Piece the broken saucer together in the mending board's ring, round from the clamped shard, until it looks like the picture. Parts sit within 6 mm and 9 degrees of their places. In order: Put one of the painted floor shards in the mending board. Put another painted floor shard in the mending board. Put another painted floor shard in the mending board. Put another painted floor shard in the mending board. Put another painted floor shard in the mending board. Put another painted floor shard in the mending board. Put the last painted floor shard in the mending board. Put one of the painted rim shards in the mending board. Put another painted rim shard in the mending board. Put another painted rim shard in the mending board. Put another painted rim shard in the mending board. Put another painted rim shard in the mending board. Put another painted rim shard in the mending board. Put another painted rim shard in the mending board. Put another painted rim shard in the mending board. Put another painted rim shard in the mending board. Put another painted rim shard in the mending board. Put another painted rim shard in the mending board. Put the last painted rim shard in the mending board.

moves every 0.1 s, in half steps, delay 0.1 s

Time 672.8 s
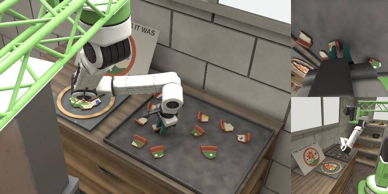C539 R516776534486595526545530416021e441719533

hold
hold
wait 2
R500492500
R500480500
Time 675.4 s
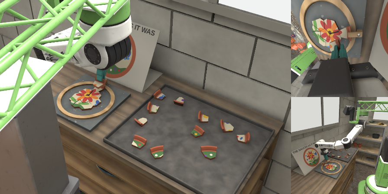C539 R445759596487595472544531585007e411687543

R443522552502450502500
R463530535502468502500
R482528519502484502500
R495520507
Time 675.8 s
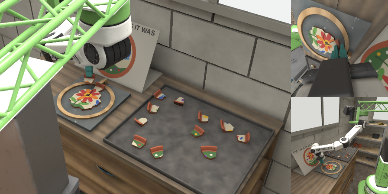C539 R433763608498595470507530595007e416686547

R502512500500500500500
hold
hold
R500498500
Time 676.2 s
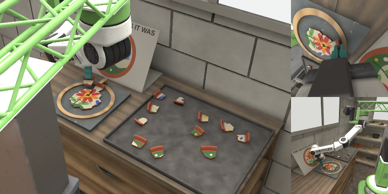C539 R432766608499595470504530595007e417688548

hold
R500504500506500501500
R502508498512500500500
R503510495514500498500
R502510498514500498500
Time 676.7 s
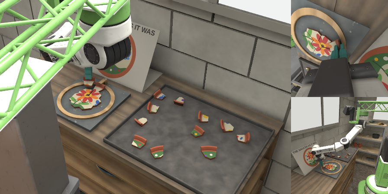C539 R432767608499597476504525597007e416689545

R502510498512500500500
R502510498
R502510498
R504508497
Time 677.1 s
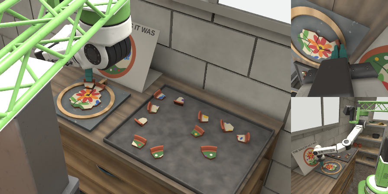C539 R432770608499598482505518598007e413691541

R503506494
R503508495496500499500
R502508500488500500500
R500508502484500500500
